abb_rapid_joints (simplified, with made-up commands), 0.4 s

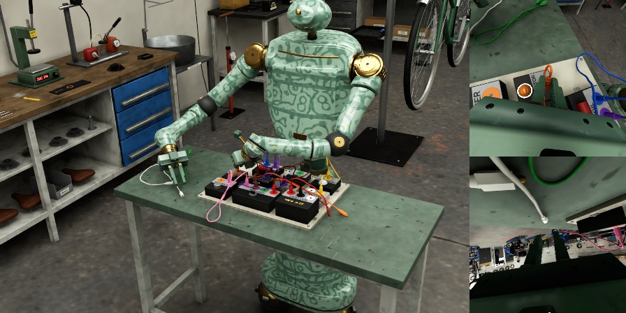R joints 29 41 -21 72 -103 66 -86, 562 -304 912, 49 67 -56, -81 59 -1, 22. L joints 47 -2 -59 74 104 -91 -37, 368 -157 934, -35 -64 -68, -87 49 0, 11. Torso joints 396. Base. Camera 1938 888 1877, -75 -51 -43, -54 84 -5
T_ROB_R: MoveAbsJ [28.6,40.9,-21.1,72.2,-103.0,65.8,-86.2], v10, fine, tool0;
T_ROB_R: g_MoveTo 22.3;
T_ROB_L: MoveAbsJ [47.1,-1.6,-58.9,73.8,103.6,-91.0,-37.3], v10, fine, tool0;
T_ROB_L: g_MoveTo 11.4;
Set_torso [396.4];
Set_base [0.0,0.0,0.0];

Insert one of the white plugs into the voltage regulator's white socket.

T_ROB_R: MoveAbsJ [29.9,37.1,-22.4,64.4,-101.7,64.4,-92.3], v100, fine, tool0;
T_ROB_L: MoveAbsJ [46.3,-2.1,-58.8,71.9,102.8,-90.2,-39.5], v30, fine, tool0;
T_ROB_L: g_MoveTo 0.1;
